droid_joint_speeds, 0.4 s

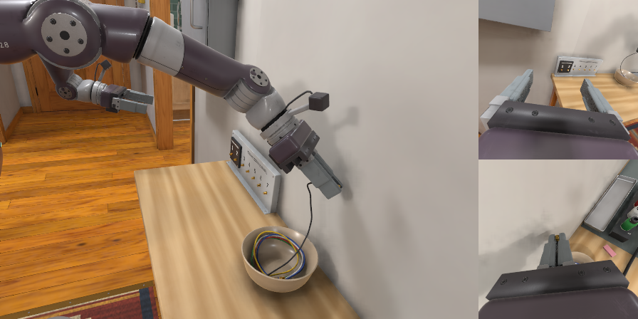R joints 14 38 36 41 125 -36 77, 670 -450 217, 46 -61 -64, -80 -60 -1, 7. L joints 21 -2 77 85 -53 -67 -162, 520 193 186, 88 -44 -18, -44 -90 4, 94. Torso joints 698. Base. Camera 280 -774 499, 47 76 -45, 87 -49 7

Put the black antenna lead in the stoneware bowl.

[-0.18, -0.30, 0.50, 0.20, -0.31, 0.07, 0.56, 1.00, 0.00, 0.00, 0.00, 0.00, 0.00, 0.00, 0.00, 0.00, 0.000, 0.000, 0.000, 0.000]
